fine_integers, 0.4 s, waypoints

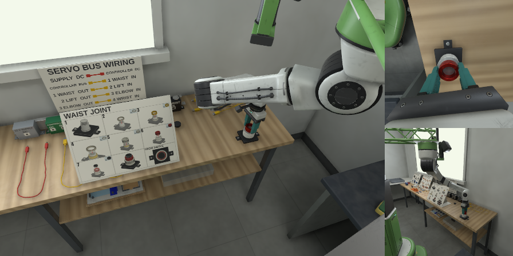R 686 133 70, 0 0 -100, 75 66 0, 45. Base. Camera -173 212 895, 67 16 -72, 27 -96 4
68650,13339,6995,-13010,-28562,-15,4462,0,0,0

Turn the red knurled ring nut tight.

68612,13266,6953,-24110,-20102,22,3463,3,-4,-1
